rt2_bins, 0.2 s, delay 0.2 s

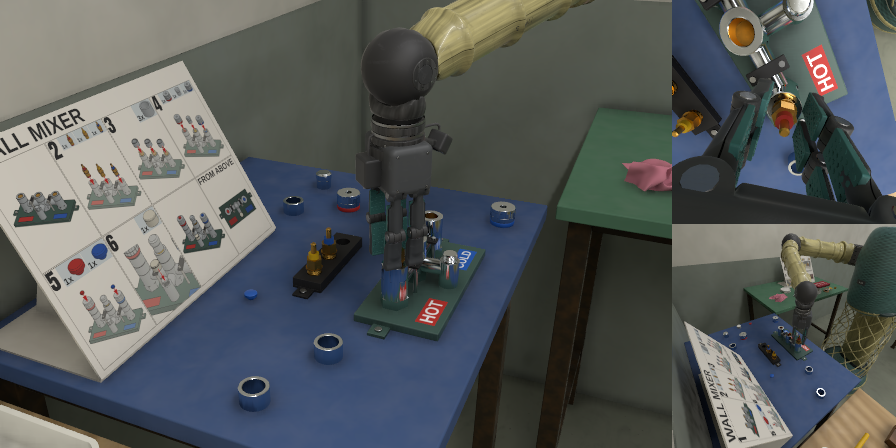R 748 171 948, 0 -1 -100, -84 55 -1, 31. Camera 335 876 1390, 52 -73 -45, -82 -58 -1

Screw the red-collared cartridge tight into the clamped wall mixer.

0 128 128 128 128 128 123 249
